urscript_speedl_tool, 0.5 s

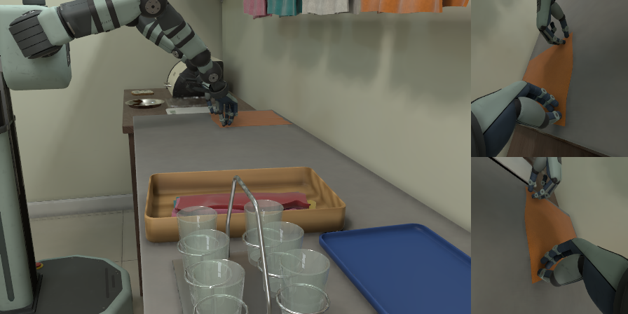R -33 330 1467, 1 100 -1, 55 0 84, 8, tips 12 29 104, 20 49 105, 5 49 105, -8 34 55. L -80 329 1667, 1 100 -1, -83 1 55, 7, tips 13 -29 104, 20 -50 106, 5 -50 105, -8 -34 56. Base. Camera 342, 0 29 96, 100 0 0

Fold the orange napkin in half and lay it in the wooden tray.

speedl(in_tool([0.001, -0.001, 0.003, 0.00, 0.00, 0.00]), a=5) # right
rq_move(255) # right
set_thumb([0.001, 0.004, -0.001]) # right
set_index([-0.001, -0.004, -0.003]) # right
set_middle([0.000, -0.004, 0.000]) # right
set_ring([0.000, 0.000, -0.009]) # right
speedl(in_tool([0.001, 0.000, 0.001, 0.00, 0.00, 0.00]), a=5) # left
rq_move(229) # left
set_thumb([0.000, 0.000, 0.000]) # left
set_index([0.000, 0.000, 0.000]) # left
set_middle([0.000, 0.000, 0.000]) # left
set_ring([0.000, 0.000, 0.000]) # left
set_base([0.000, 0.000, 0.000])
